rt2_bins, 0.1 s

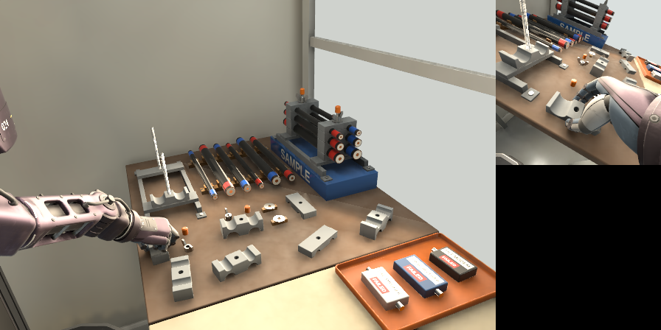R 371 -202 17, -1 38 -92, 100 4 0, 31, tips 12 17 104, 20 60 105, 5 60 105, -8 33 51, -18 33 46. Base. Camera 365 -908 529, 28 85 -44, 94 -34 -7

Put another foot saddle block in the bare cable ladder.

0 128 128 130 128 128 128 203 128 128 128 128 128 128 128 128 128 128 128 128 128 128 127 128 128 128
